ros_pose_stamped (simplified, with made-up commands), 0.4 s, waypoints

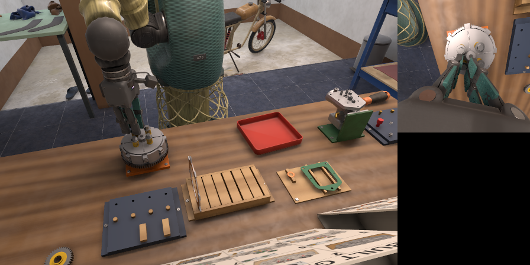R 706 -342 112, 0 1 -100, 89 -46 0, 15. Base. Camera 1266 -307 529, -73 20 -65, 29 96 -4
pose: {position: {x: 0.7064, y: -0.3423, z: 0.1122}, orientation: {x: -0.853, y: -0.521, z: -0.001, w: 0.003}}
gripper: {position: 0.0150}
base: {forward: 0.0000, left: 0.0000, turn_left: 0.000}

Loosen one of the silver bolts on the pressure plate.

pose: {position: {x: 0.7067, y: -0.3427, z: 0.1115}, orientation: {x: -0.853, y: -0.522, z: -0.001, w: 0.002}}
gripper: {position: 0.0000}
base: {forward: 0.0001, left: 0.0000, turn_left: 0.000}
